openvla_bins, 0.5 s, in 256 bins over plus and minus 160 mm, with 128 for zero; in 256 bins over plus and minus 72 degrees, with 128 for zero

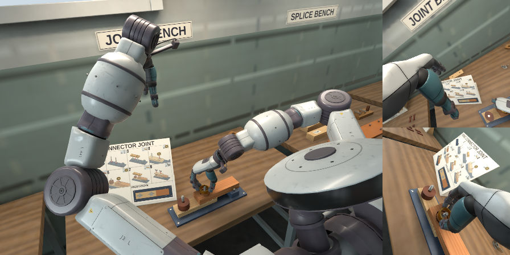R 58 267 1053, 7 88 47, -91 -13 39, 37, tips 21 28 153, 34 85 154, 9 86 155. L -155 -113 854, 7 88 47, 45 40 -80, 119, tips 21 14 152, 30 -130 154, 6 -130 154. Base. Camera 1702, -7 -88 -48

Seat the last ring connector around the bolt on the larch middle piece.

129 131 129 128 128 128 46 128 128 128 128 128 128 127 127 127 128 128 128 128 128 128 255 128 128 128 128 128 128 128 128 128 128 128 128
